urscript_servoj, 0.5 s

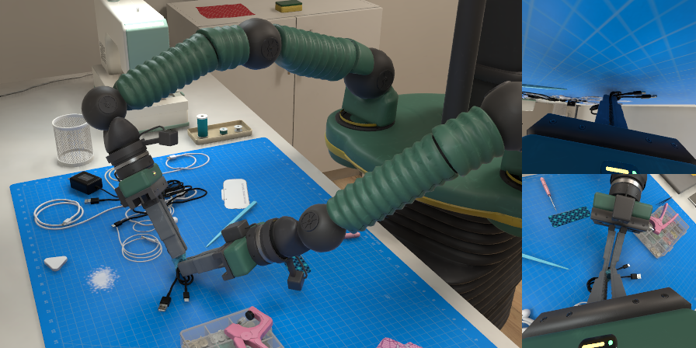R joints 11 62 4 44 27 86 28, 628 -161 56, -9 53 -84, 69 64 33, 11. L joints 15 63 45 90 68 15 -140, 621 -139 27, 35 -79 -50, 93 34 13, 4. Torso joints 478. Camera 1166 574 675, -63 -62 -47, -71 71 0
servoj([0.1963, 1.0851, 0.0689, 0.7734, 0.4769, 1.4938, 0.4962]) # right
rq_move(231) # right
servoj([0.2651, 1.1024, 0.7930, 1.5757, 1.1936, 0.2682, -2.4429]) # left
rq_move(246) # left
set_torso([0.478])

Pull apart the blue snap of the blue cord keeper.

servoj([0.1892, 1.0821, 0.0718, 0.8065, 0.4800, 1.4623, 0.4895]) # right
rq_move(243) # right
servoj([0.2637, 1.1005, 0.7887, 1.5793, 1.1961, 0.2586, -2.4371]) # left
rq_move(172) # left
